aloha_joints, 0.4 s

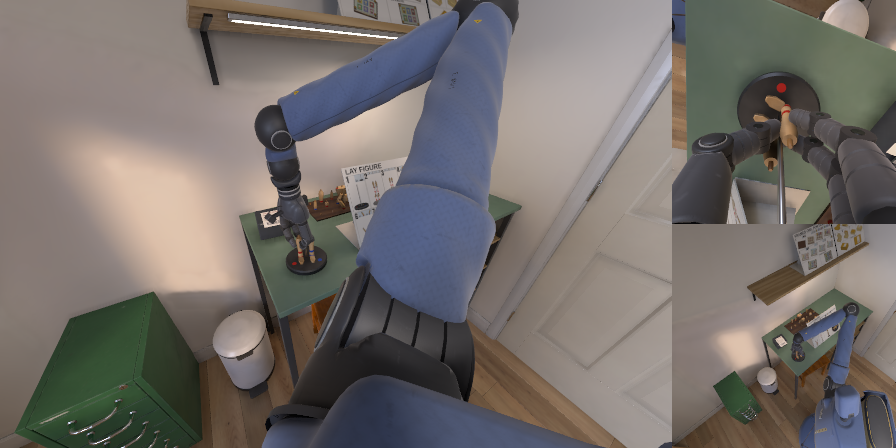R joints 19 127 -23 139 -68 17 157, 367 -601 87, -1 -13 -99, 88 -47 5, 4, tips 0 -13 176, 15 15 177, -15 12 177. Torso joints 581. Base. Head -72 32. Camera 80 -93 518, 26 -80 -53, -95 -31 0
[0.326, 2.221, -0.399, 2.425, -1.190, 0.289, 2.748, 0.02, 0.000, -0.013, 0.176, 0.015, 0.015, 0.177, -0.015, 0.012, 0.177, 0.581, 0.000, 0.000, 0.000, -1.253, 0.558]

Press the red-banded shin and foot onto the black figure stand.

[0.325, 2.224, -0.394, 2.425, -1.192, 0.294, 2.749, 0.00, 0.000, -0.006, 0.173, 0.015, 0.004, 0.173, -0.015, 0.011, 0.177, 0.581, 0.000, 0.000, 0.000, -1.252, 0.558]
